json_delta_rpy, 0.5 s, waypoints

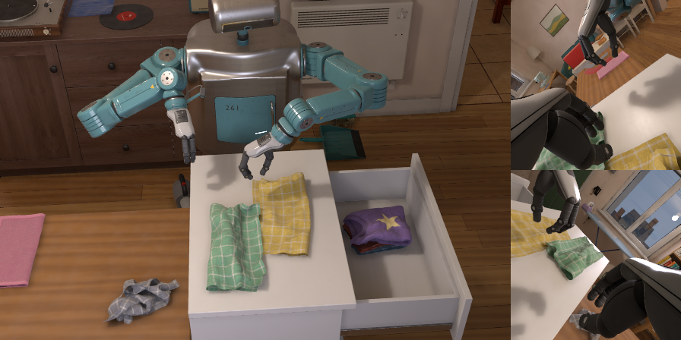R 457 -171 322, 17 3 -99, 97 17 17, 22, tips 15 28 125, 21 66 126, 4 66 125. L 532 18 311, 2 -8 -100, -21 97 -8, 23, tips 15 -28 124, 21 -66 125, 4 -65 125. Base. Camera 2040 -29 1600, -76 2 -65, 5 100 -2

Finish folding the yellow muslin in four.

{"right": {"position": {"x": -0.6, "y": 136.2, "z": -20.8}, "rotation": {"roll": 0.6, "pitch": 3.7, "yaw": 11.4}, "grip": 0.28, "thumb": {"thumb_x": 0.0, "thumb_y": -3.0, "thumb_z": 0.0}, "index": {"index_x": 0.0, "index_y": 2.0, "index_z": 0.0}, "middle": {"middle_x": 0.0, "middle_y": 2.0, "middle_z": 0.0}}, "left": {"position": {"x": -38.9, "y": 94.5, "z": 2.3}, "rotation": {"roll": -1.3, "pitch": 1.2, "yaw": 34.0}, "grip": 0.28, "thumb": {"thumb_x": 0.0, "thumb_y": 2.0, "thumb_z": 0.0}, "index": {"index_x": 0.0, "index_y": -2.0, "index_z": 0.0}, "middle": {"middle_x": 0.0, "middle_y": -2.0, "middle_z": 0.0}}}
